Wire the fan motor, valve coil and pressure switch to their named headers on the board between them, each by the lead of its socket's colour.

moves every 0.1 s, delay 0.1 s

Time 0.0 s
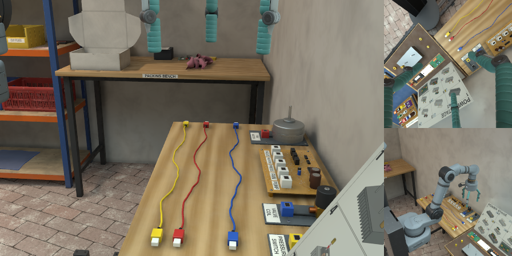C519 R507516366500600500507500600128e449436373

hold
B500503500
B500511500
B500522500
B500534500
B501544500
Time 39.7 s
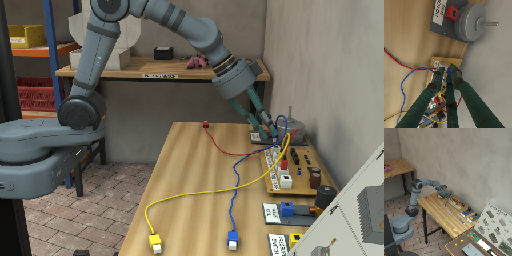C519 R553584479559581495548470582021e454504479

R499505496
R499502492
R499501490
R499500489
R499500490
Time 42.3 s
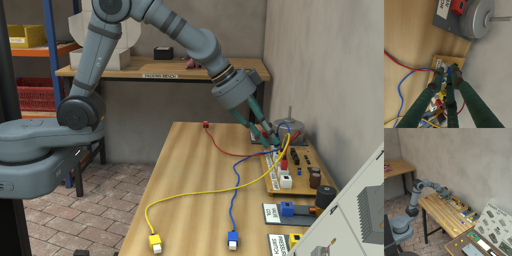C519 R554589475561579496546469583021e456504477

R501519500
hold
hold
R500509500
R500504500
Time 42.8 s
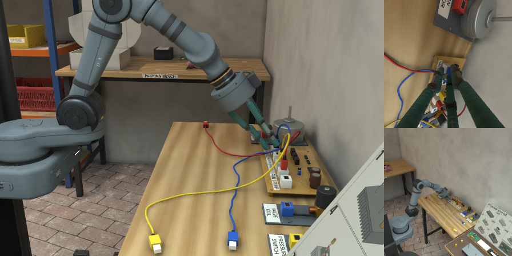C519 R554590475562578496545469583021e457505478

R500501500
R500499500
hold
hold
R500499500500500500518
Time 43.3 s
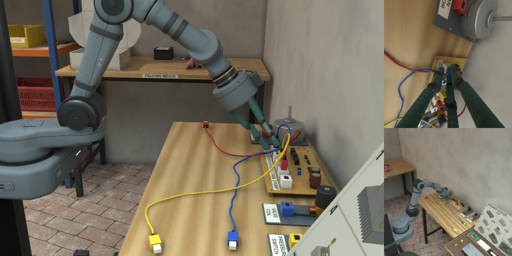C519 R554590475560580496546470583021e457505477

hold
hold
hold
hold
hold
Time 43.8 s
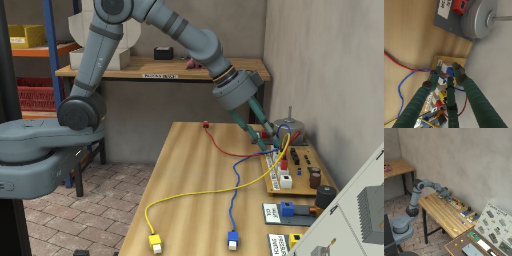C519 R554590475560580496546470583039e457505477

hold
hold
R492490501501501501500
R484479502503502502500
R480473502506506506500
R482474502510509509500
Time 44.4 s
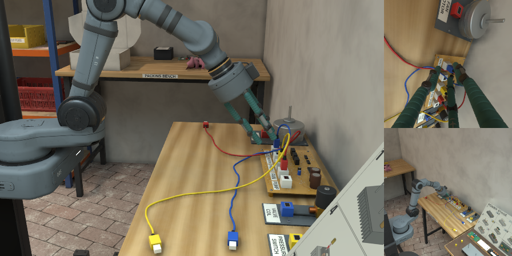C519 R548582476556583497551468580039e451503477

R483475505512510511500
R482475506512510511500
R481475508512510511500
R482476510511510511500
R482477511511510511500
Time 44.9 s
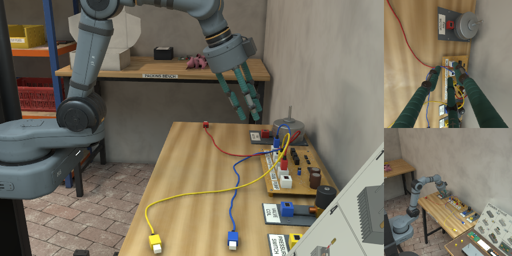C519 R539568479540592506571465561039e450502474

R481479513512511511500
R481481516512511511500
R482483519512510511500
R483487521512510511500
R483490523512510512500
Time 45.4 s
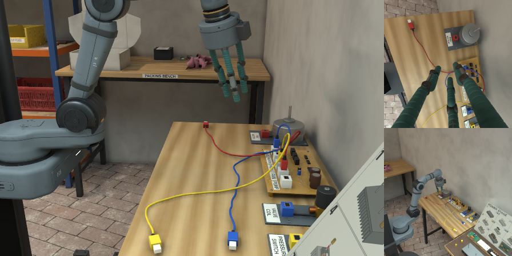C519 R530559487525595519586469540039e453503473

R484493525512510512500
R485496527512510511500
R486499527512510511500
R487503527511510511500
R489507526511510510500
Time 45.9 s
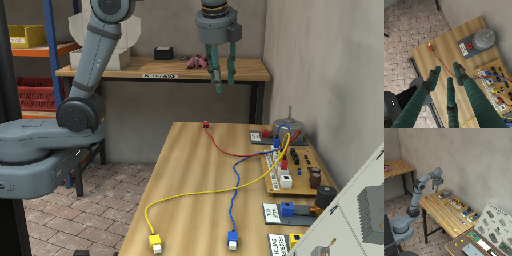C519 R520557503510592538598484515039e456504474

R490509526511511510500
R490511525511510510500
R492514524512510510500
R493517523512510510500
R494520521511511511500
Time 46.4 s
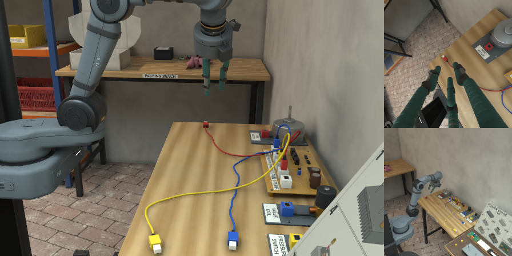C519 R516563515502584554600500495039e455504476

R494522519511510510500
R496524516511510510500
R497525514511510510500
R498527512511511510500
R498528510511511510500
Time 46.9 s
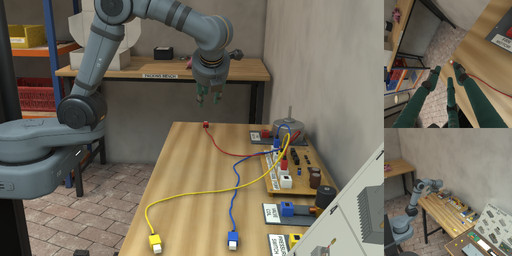C519 R513576524499571571595523479039e458505477

R498529508510510510500
R500528505508508508500
R500525504505505505500
R499514502502502502500
hold
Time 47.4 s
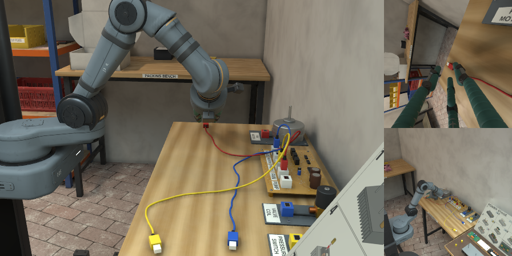C519 R513590528500559581586541471039e467510475

R500500500
R500500500500500500500
hold
hold
R500504506
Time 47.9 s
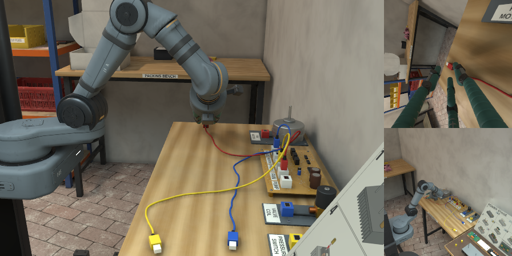C519 R513590528500559581586541470039e467510475

R500509513
R499512516
R499511514499500500492
R500510512
R500508511
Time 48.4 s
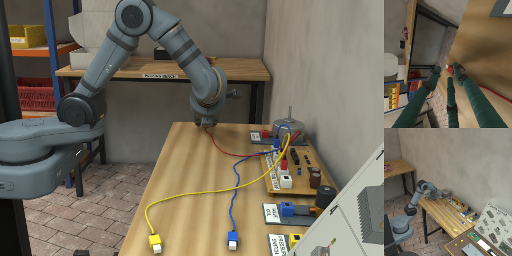C519 R512595535500559581587541471036e469512478

R500505507
hold
R500502502500500500490
R500502502500500500490
R500502501500500500484
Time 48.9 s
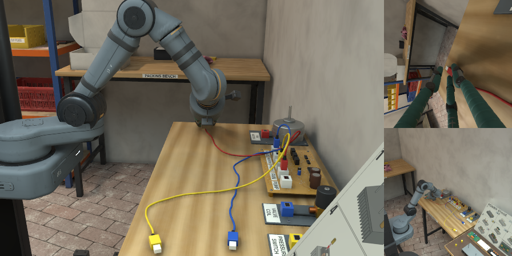C519 R513597537500559581586541470023e470513480

hold
hold
R500500500
hold
hold
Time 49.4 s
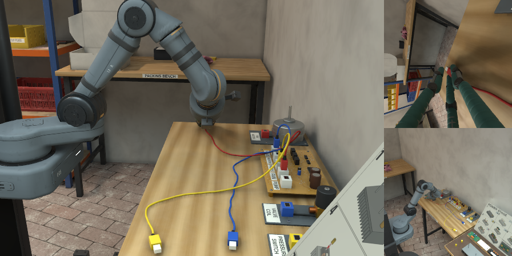C519 R512597537500559581586541470021e470513480

hold
hold
R501490500498498497500
R501481499495495495500
R500477498491492492500
R502477498489490490500
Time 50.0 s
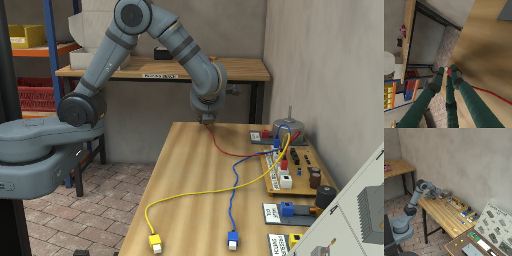C519 R513592537499564577590534473021e465509482

R504477497488489490500
R505479495489489490500
R506480493489489489500
R507481492489489489500
R509483491489490489500
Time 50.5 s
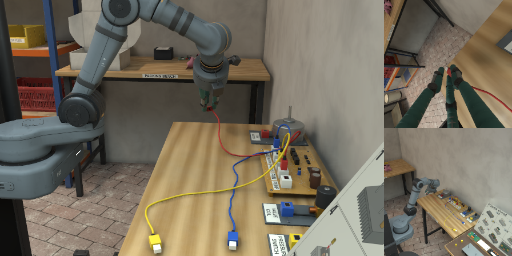C519 R515581534499578563598513485021e459506485

R510485490489490490500
R511486490489489490500
R513488489488489489500
R514490489488490489500
R515492489489490489500
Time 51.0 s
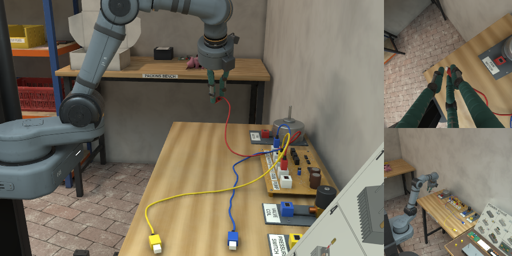C519 R521572528507590543599489507021e458506487

R516494488489489490500
R517496488488489489500
R518498489488490489500
R518499490488490489500
R519502490488489489500
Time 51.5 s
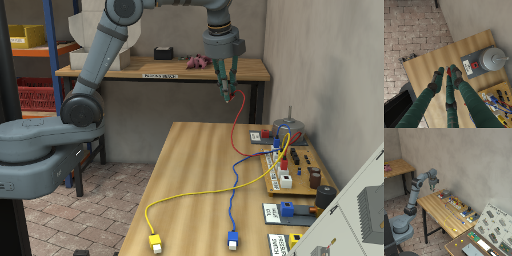C519 R530570522519595525592474531021e460507490

R519504490488489489500
R519506491489490489500
R519507492489490489500
R519509493488490489500
R518511494488489489500
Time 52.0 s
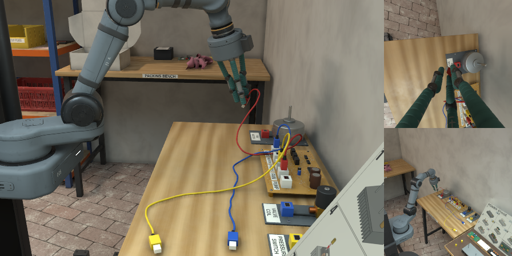C519 R540572517533594511578467552021e459507493

R517513495488489489500
R517515494488490488500
R516517495488490488500
R514517497489490489500
R512517498492492492500
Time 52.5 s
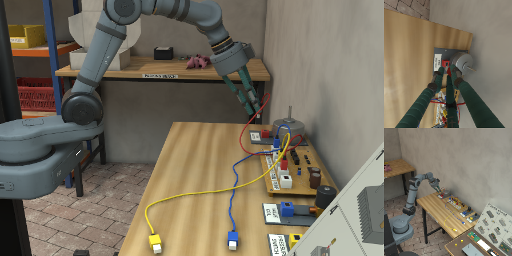C519 R551581514553585498556467576021e457506497

R509516498494495495500
R505510498497498497500
hold
R500500500500500500500
hold
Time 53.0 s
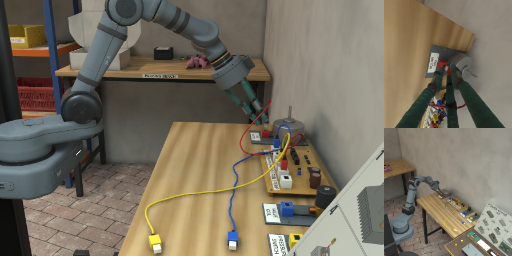C519 R554586514559581496548469582021e457507499

hold
hold
R500502499
R500506499500499499500
R500507500
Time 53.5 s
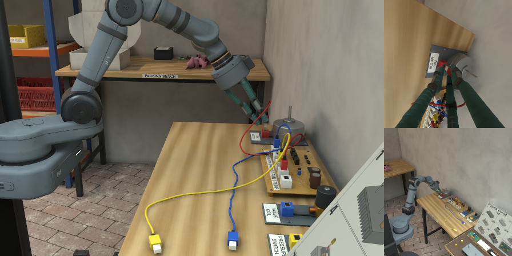C519 R554587513559581496548469582021e458507499

R500506500
R500506500
R500506500
R500507500
R500510500
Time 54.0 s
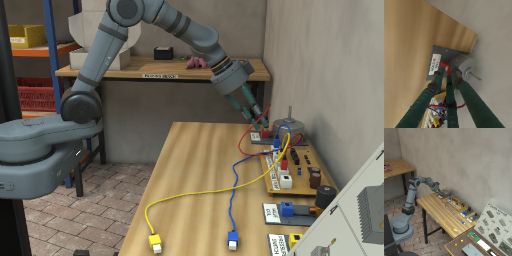C519 R554590513560580496547469582021e458508499

R500513500
R500512500
R500515499
R501517499
R500515499
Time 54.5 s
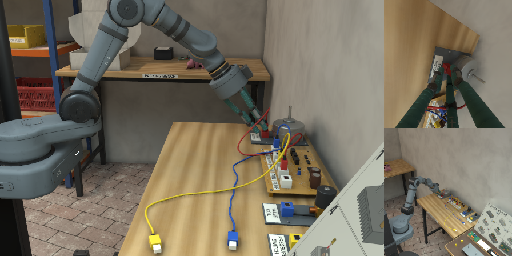C519 R554593514561579496546468583021e459508501

hold
hold
R500509499
R500504499
R500501499
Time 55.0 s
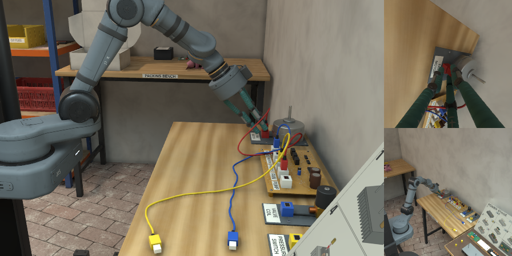C519 R554593514561579496546468583021e459508500

R500499499
hold
hold
R500499499500500500518
hold
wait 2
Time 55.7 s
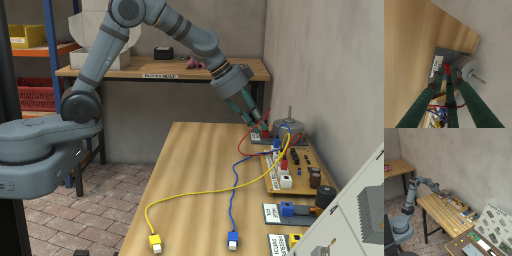C519 R554593514560580496547469583021e459508500

hold
hold
hold
hold
hold
hold
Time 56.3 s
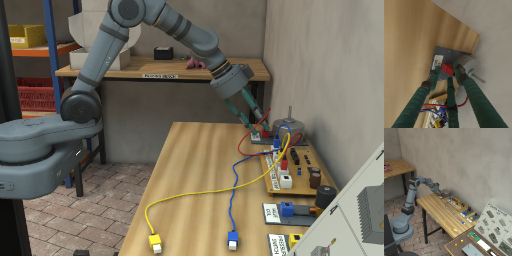C519 R554593513560580496547469583039e459508500

R491488501499499501500
R482476500498498503500
R476466497494495507500
R474463493491491511500
R473464487490489512500
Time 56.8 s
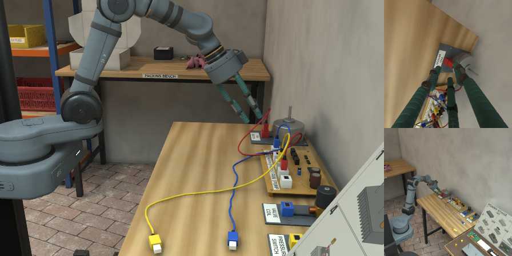C519 R545579512553585494543480588039e452504496

R474466480490488513500
R477470471490489513500
R480475464490489513500
R483479459490489513500
R486483457489489513500
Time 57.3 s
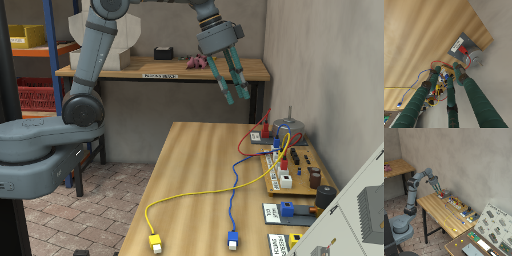C519 R533564498537592488527502596039e450503490

R488488454489489513500
R490491453489490513500
R491493452489490513500
R492496452489489513500
R493498451489489513500
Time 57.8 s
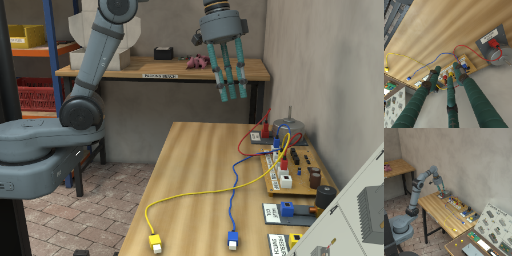C519 R528558474519595475504525597039e457505482

R494499450489489513500
R495501451489490513500
R495502452489490513500
R495504453489489512500
R496506452489489512500
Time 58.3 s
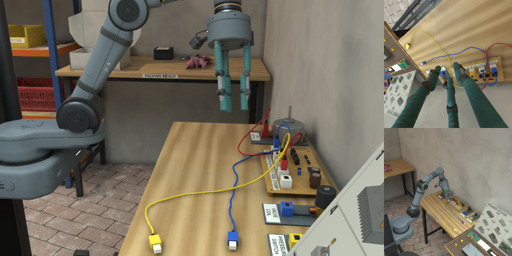C519 R524559445502590457474542587039e466508473

R496508453490489512500
R497510455490490512500
R497512455489489512500
R498514456489489512500
R498518457490489512500
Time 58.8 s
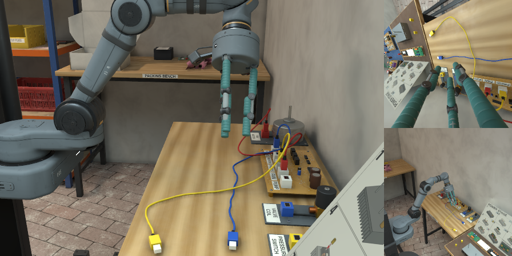C519 R523564422494581442449548572039e469510468

R498521458490489511500
R498525461490489511500
R498528465490489511500
R499533471491490511500
R500535477491490510500
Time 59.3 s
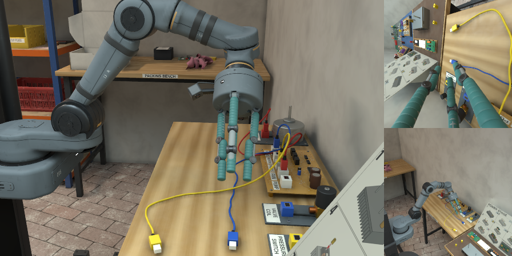C519 R522577400490567426426545550039e472512461

R500533485493492508500
R499527492496495505500
R499515497
R500505500
hold
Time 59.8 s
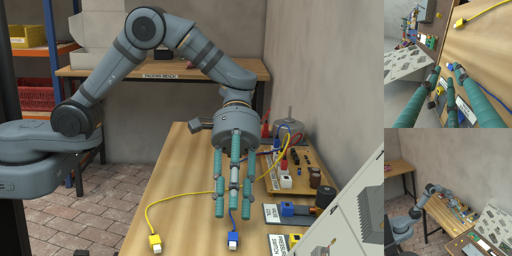C519 R522590394491558419417541538039e478517459

hold
R501504494
R500508488
R499511485501501500500
R500511486501501500492
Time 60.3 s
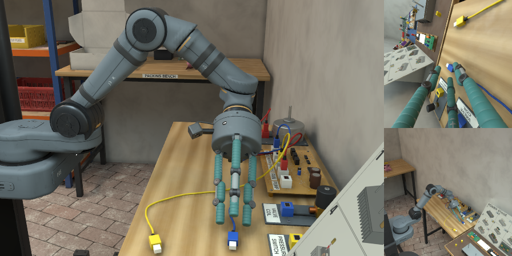C519 R522593390491559420417540539039e479518457

R499509488500500500500
R499508490
R499505495
hold
hold
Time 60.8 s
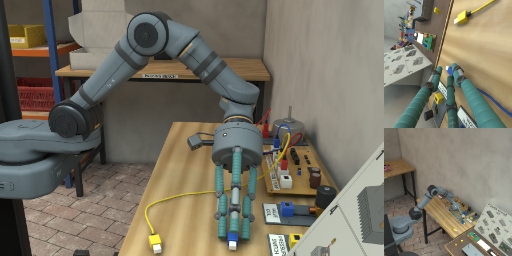C519 R522596387491559420417541539031e480520454

R500502499500500500490
R500502498500500500490
R500502498500500500490
R499501499500500500485
hold
hold
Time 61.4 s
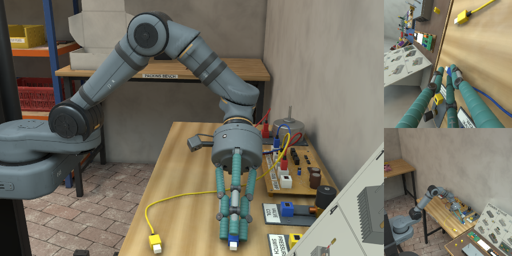C519 R521597386491559420417541539022e480520454

R501500500
hold
hold
hold
R500491500503503497500
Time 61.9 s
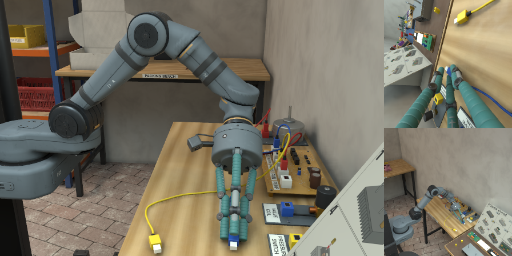C519 R522597386491559420417541539021e480520454

R500483500505506494500
R498480501507508491500
R498482502508509490500
R499482503509510489500
R500482503510511488500
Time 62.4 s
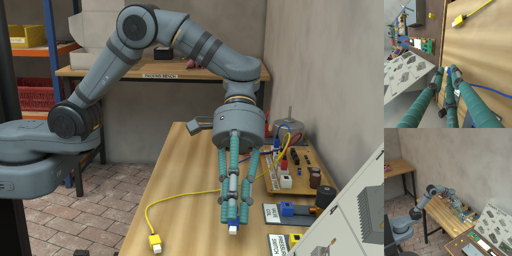C519 R521587387490571430432547556021e474515451

R500483504510511488500
R499483505509510489500
R500484507509510489500
R501484508510511488500
R502485509510511488500
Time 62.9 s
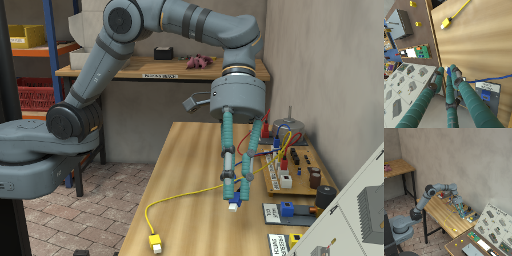C519 R521579390494583444453547575021e469512449

R502486509509510488500
R503488511509510489500
R504488511510510489500
R506490511510510489500
R507492512510511488500
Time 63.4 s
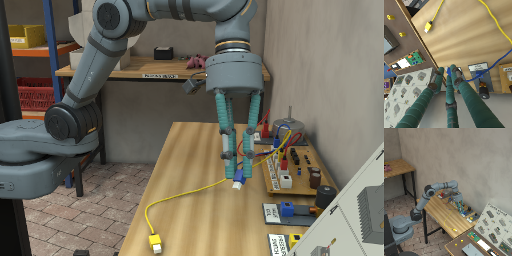C519 R523572396504592461479539589021e465510446

R510494513509511488500
R512496512509510488500
R513499511510510488500
R513502509510511488500
R514504508510511488500
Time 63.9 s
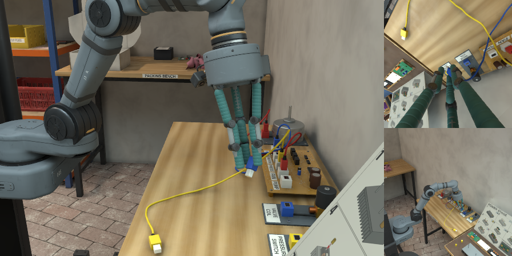C519 R529570403520595477508522597021e461509444

R514505508510510488500
R514507506509510488500
R514509505509510488500
R515511504510510488500
R514512503510510488500
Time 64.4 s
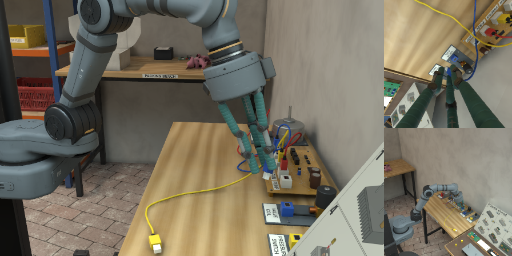C519 R537574406537592489530500596021e458507443

R513513502509510488500
R513513502509511488500
R512514502510510488500
R510515501509510489500
R509516499507508491500
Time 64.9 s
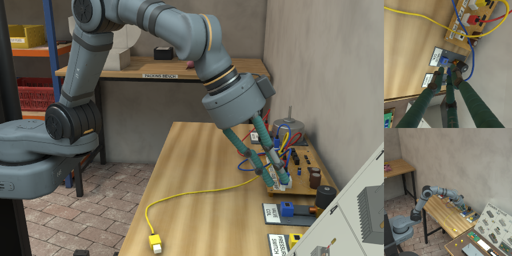C519 R544581407554584495544477587021e456507442

R507514500505505494500
R504509500502502497500
hold
R500500501500500500500
hold
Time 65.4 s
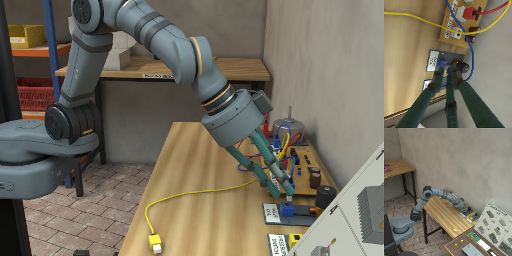C519 R546586407560580496547469582021e456507441

R500501500
R500503501
R500505503
R500507503500501500500
R500507502
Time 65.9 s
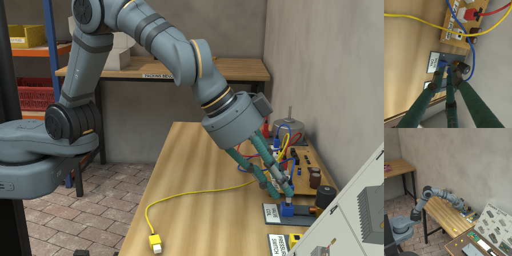C519 R546588408560580496548469582021e456507441

R500506501
R500506500
R500507500
R500510500
R501513500
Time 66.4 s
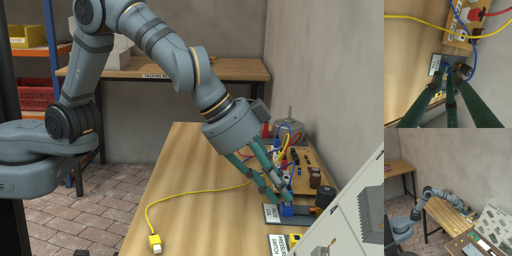C519 R546591408560580496548468582021e457507441

R501514500
R501516500
R501519499501500503500
R501519500
hold
